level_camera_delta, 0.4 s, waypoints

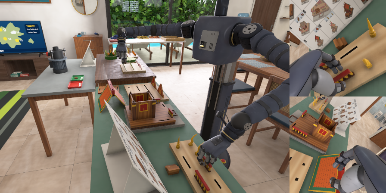R -150 330 1252, 0 100 -1, 8 -1 -100, 23, tips 15 28 124, 24 65 125, 6 65 125, -10 40 66, -22 39 59. L 275 571 534, 2 100 0, 97 -2 25, 25, tips 15 -27 125, 24 -67 126, 7 -67 125, -10 -41 66, -21 -39 60. Base. Camera 632, 0 44 90, 100 -1 0

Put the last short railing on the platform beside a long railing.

R500500500499498500499t500499500i500500500m500500500r500500500l500500500 L500500500499500501488t500494500i500506500m500504500r500500500l500500500 B500500500
